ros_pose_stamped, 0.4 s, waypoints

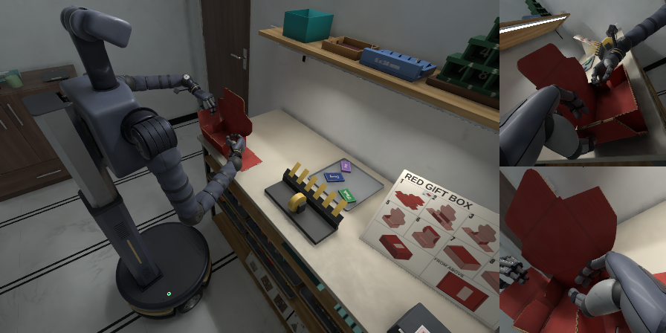R 525 -23 67, 15 97 -21, 98 -12 15, 14, tips 26 38 122, 24 66 126, 8 67 126, -10 40 65, -21 39 59. L 554 185 119, 7 -41 -91, -14 90 -41, 37, tips 15 -20 124, 24 -72 125, 7 -72 125, -10 -40 66, -21 -39 59. Base. Camera -147 -823 807, 53 52 -67, 71 -70 2
right_pose: {position: {x: 0.5247, y: -0.0229, z: 0.0666}, orientation: {x: -0.551, y: -0.549, z: -0.506, w: 0.373}}
right_gripper: {position: 0.0135}
right_thumb: {thumb_x: 0.0263, thumb_y: 0.0380, thumb_z: 0.1221}
right_index: {index_x: 0.0237, index_y: 0.0657, index_z: 0.1255}
right_middle: {middle_x: 0.0082, middle_y: 0.0674, middle_z: 0.1255}
right_ring: {ring_x: -0.0098, ring_y: 0.0405, ring_z: 0.0648}
right_little: {little_x: -0.0213, little_y: 0.0391, little_z: 0.0587}
left_pose: {position: {x: 0.5545, y: 0.1851, z: 0.1187}, orientation: {x: -0.078, y: 0.975, z: -0.210, w: 0.019}}
left_gripper: {position: 0.0367}
left_thumb: {thumb_x: 0.0151, thumb_y: -0.0204, thumb_z: 0.1242}
left_index: {index_x: 0.0235, index_y: -0.0720, index_z: 0.1251}
left_middle: {middle_x: 0.0065, middle_y: -0.0720, middle_z: 0.1250}
left_ring: {ring_x: -0.0099, ring_y: -0.0400, ring_z: 0.0662}
left_little: {little_x: -0.0214, little_y: -0.0387, little_z: 0.0594}
base: {forward: 0.0000, left: 0.0000, turn_left: 0.000}

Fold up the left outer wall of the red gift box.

right_pose: {position: {x: 0.5207, y: -0.0237, z: 0.0541}, orientation: {x: -0.556, y: -0.543, z: -0.501, w: 0.381}}
right_gripper: {position: 0.0220}
right_thumb: {thumb_x: 0.0156, thumb_y: 0.0282, thumb_z: 0.1241}
right_index: {index_x: 0.0235, index_y: 0.0648, index_z: 0.1256}
right_middle: {middle_x: 0.0065, middle_y: 0.0659, middle_z: 0.1254}
right_ring: {ring_x: -0.0099, ring_y: 0.0406, ring_z: 0.0640}
right_little: {little_x: -0.0211, little_y: 0.0391, little_z: 0.0588}
left_pose: {position: {x: 0.5445, y: 0.1180, z: 0.1303}, orientation: {x: -0.026, y: 0.988, z: -0.153, w: 0.006}}
left_gripper: {position: 0.0354}
left_thumb: {thumb_x: 0.0159, thumb_y: -0.0223, thumb_z: 0.1241}
left_middle: {middle_x: 0.0065, middle_y: -0.0718, middle_z: 0.1250}
left_ring: {ring_x: -0.0100, ring_y: -0.0400, ring_z: 0.0656}
left_little: {little_x: -0.0212, little_y: -0.0386, little_z: 0.0593}
base: {forward: 0.0000, left: 0.0000, turn_left: -0.001}
